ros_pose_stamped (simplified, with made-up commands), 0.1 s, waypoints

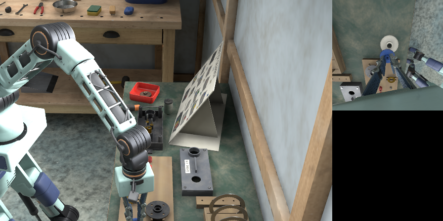R 549 -214 86, 0 0 -100, -87 -49 0, 15. Base. Camera 799 -1054 1051, -16 81 -56, 98 22 3
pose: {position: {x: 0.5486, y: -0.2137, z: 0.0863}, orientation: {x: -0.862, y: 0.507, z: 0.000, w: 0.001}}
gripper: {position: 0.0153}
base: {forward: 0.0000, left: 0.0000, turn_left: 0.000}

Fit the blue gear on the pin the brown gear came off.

pose: {position: {x: 0.5383, y: -0.1546, z: 0.0903}, orientation: {x: -0.895, y: 0.446, z: 0.003, w: -0.002}}
gripper: {position: 0.0000}
base: {forward: -0.0002, left: -0.0004, turn_left: 0.000}
